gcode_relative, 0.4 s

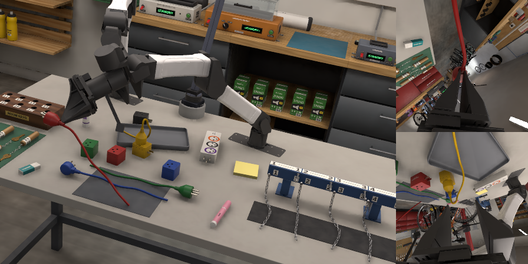R 336 -53 156, 4 70 -72, -99 14 8, 54. L 668 -39 201, 75 -51 -41, 59 24 77, 7. Camera 1614 781 819, -81 -37 -45, -47 87 13

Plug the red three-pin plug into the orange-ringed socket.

T2 G91 G1 X-32.5 Y29.1 Z33.2 A-16.7 B7.5 C6.7 S0.0
